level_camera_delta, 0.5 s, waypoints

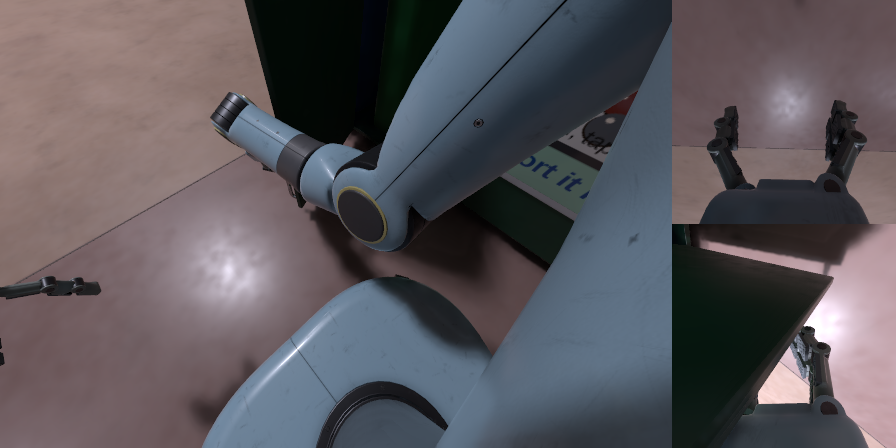R -151 461 449, 9 90 43, -23 44 -87, 16. L -427 365 40, 0 100 0, -73 0 -68, 104. Camera 670, 0 87 49, 100 0 0

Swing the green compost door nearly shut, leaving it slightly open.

R599501455501472500484 L500500500500500500500
